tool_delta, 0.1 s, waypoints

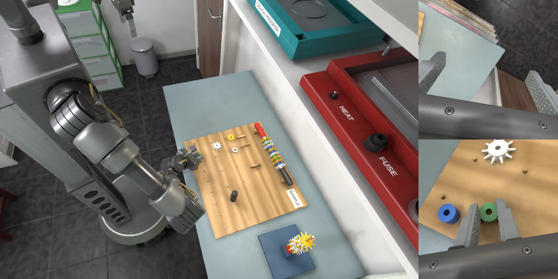R -43 992 560, 49 64 59, 77 0 -64, 23. L -321 524 887, 0 100 0, -54 0 84, 110. Base. Camera 1017, 1 83 55, 100 -1 0

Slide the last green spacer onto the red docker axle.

R505500496501501501477 L500500501 B500500499
